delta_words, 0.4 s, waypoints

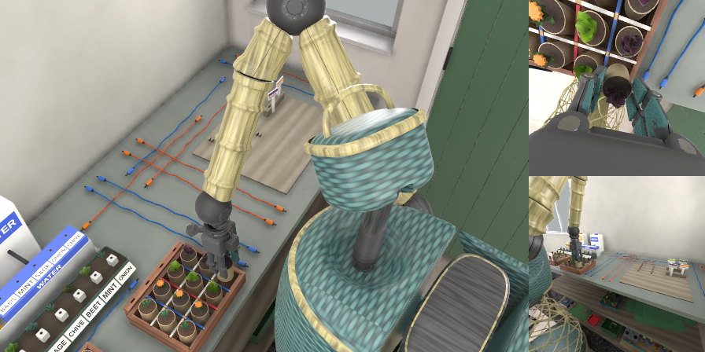R -100 1135 704, 6 100 -4, 49 0 87, 45. Base. Camera 2060, 0 75 67, 100 -1 0

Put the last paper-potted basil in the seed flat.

R right 1 down 38 away 1 tipaway 0 close 2 B500500500
